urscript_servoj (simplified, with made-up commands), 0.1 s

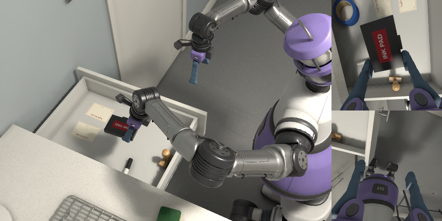R joints 121 5 -92 77 -60 98 -107, 444 25 237, 0 0 -100, 0 -100 0, 100. L joints -42 138 42 93 -70 63 -137, 579 320 157, 34 3 -94, 10 -99 0, 71. Torso joints 56. Camera 115 929 1212, 29 -55 -79, -90 -44 -2
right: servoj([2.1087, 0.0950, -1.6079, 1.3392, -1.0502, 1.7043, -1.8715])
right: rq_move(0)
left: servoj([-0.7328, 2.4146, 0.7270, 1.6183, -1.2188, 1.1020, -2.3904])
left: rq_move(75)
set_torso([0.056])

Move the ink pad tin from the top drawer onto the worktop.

left: servoj([-0.6927, 2.4158, 0.7537, 1.5716, -1.2174, 1.2145, -2.2759])
left: rq_move(100)
